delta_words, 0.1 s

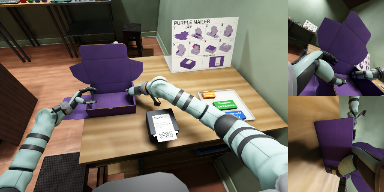R -50 539 457, -16 76 63, -98 -8 -16, 11, tips 16 28 103, 18 51 104, 4 52 104. L -229 492 391, 97 15 17, 16 11 -98, 49, tips 12 -9 105, 18 -70 105, 4 -71 105. Base. Head -10 46. Camera 1388, 1 78 62, 100 -2 0

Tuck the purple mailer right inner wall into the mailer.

R right 2 down 13 away 3 tipaway 2 close 4t501504500i500499500m500500500 L down 4 away 2 tipnear 1 tipright 1 open 2t500501499i500499500m498499500 B500500500
